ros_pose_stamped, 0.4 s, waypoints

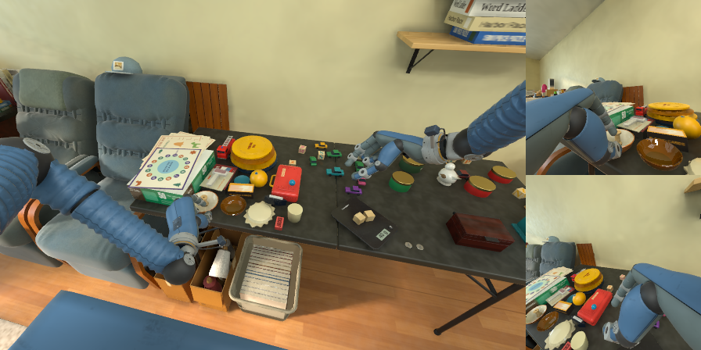R 770 -163 264, -14 63 -76, 97 22 0, 26, tips 27 39 197, 28 111 200, 11 70 119, -18 65 106. L 623 372 75, 72 -1 -70, -52 -68 -52, 7, tips 26 -51 198, 29 -98 200, 11 -70 119, -19 -65 106. Camera 104 20 764, 74 16 -66, 21 -98 0
right_pose: {position: {x: 0.7705, y: -0.1635, z: 0.2637}, orientation: {x: -0.585, y: -0.734, z: -0.215, w: 0.270}}
right_gripper: {position: 0.0258}
right_thumb: {thumb_x: 0.0266, thumb_y: 0.0388, thumb_z: 0.1975}
right_index: {index_x: 0.0276, index_y: 0.1110, index_z: 0.2003}
right_middle: {middle_x: 0.0110, middle_y: 0.0699, middle_z: 0.1191}
right_ring: {ring_x: -0.0184, ring_y: 0.0648, ring_z: 0.1062}
left_pose: {position: {x: 0.6231, y: 0.3724, z: 0.0753}, orientation: {x: -0.842, y: 0.373, z: -0.359, w: 0.151}}
left_gripper: {position: 0.0069}
left_thumb: {thumb_x: 0.0260, thumb_y: -0.0512, thumb_z: 0.1983}
left_index: {index_x: 0.0292, index_y: -0.0977, index_z: 0.2001}
left_middle: {middle_x: 0.0110, middle_y: -0.0702, middle_z: 0.1195}
left_ring: {ring_x: -0.0185, ring_y: -0.0648, ring_z: 0.1060}

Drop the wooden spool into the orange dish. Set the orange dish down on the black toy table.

right_pose: {position: {x: 0.7706, y: -0.1635, z: 0.2636}, orientation: {x: -0.585, y: -0.734, z: -0.215, w: 0.269}}
right_gripper: {position: 0.0259}
right_thumb: {thumb_x: 0.0268, thumb_y: 0.0382, thumb_z: 0.1975}
right_index: {index_x: 0.0274, index_y: 0.1106, index_z: 0.2003}
right_middle: {middle_x: 0.0109, middle_y: 0.0703, middle_z: 0.1191}
right_ring: {ring_x: -0.0184, ring_y: 0.0649, ring_z: 0.1061}
left_pose: {position: {x: 0.5819, y: 0.3452, z: 0.1514}, orientation: {x: -0.841, y: 0.373, z: -0.361, w: 0.152}}
left_thumb: {thumb_x: 0.0259, thumb_y: -0.0514, thumb_z: 0.1983}
left_index: {index_x: 0.0295, index_y: -0.0974, index_z: 0.2002}
left_middle: {middle_x: 0.0110, middle_y: -0.0704, middle_z: 0.1190}
left_ring: {ring_x: -0.0185, ring_y: -0.0646, ring_z: 0.1058}
